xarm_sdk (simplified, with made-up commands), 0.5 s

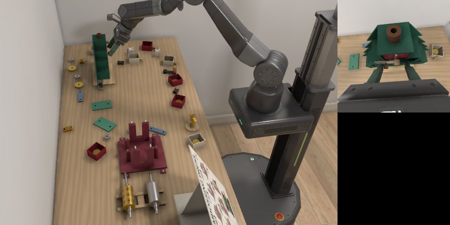R 690 -427 155, 57 0 -82, -1 -100 0, 60. Base. Camera 703 1091 1097, -15 -73 -67, -98 18 2
arm.set_servo_cartesian([689.8, -427.1, 155.0, -179.9, -35.1, -0.6])
arm.set_gripper_position(465)
base.move(0.0, 0.0, 0.0)

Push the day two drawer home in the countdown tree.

arm.set_servo_cartesian([692.0, -427.0, 156.2, -180.4, -35.0, -0.3])
base.move(0.1, -0.1, 0.0)
